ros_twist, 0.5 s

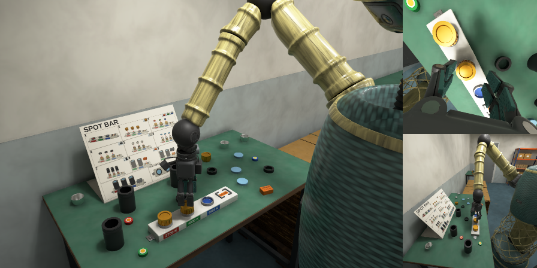R 579 -59 895, 1 0 -100, 42 -91 0, 66. Base. Camera 111 634 1496, 47 -78 -41, -86 -51 0

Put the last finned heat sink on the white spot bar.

twist: {linear: {x: 0.077, y: -0.195, z: 0.048}, angular: {x: -0.01, y: 0.01, z: 0.00}}
gripper: {position: 0.066}
cmd_vel: {linear: {x: 0.000, y: 0.000}, angular: {z: 0.000}}
